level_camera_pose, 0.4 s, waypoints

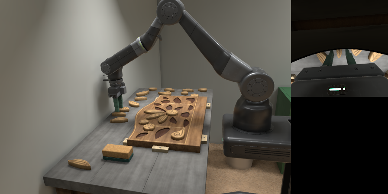R -164 415 1093, 0 100 0, 27 0 96, 38. Base. Camera 1259, -2 32 95, 100 7 0
R459604523500600500527500596038 B500500500

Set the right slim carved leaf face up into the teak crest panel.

R459610523500600499526501597011
